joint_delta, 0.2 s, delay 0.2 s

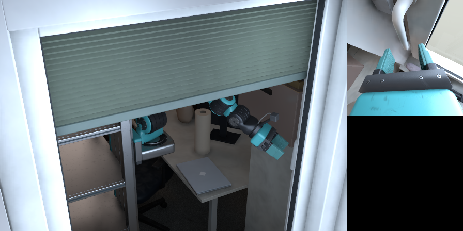R joints 70 23 103 -15 -3 -10, 496 -637 1399, 52 -68 -52, -80 -60 0, 58. Torso joints 939. Camera -396 -1608 2189, 39 80 -46, 90 -45 -2

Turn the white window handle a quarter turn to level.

R481593419507427505500
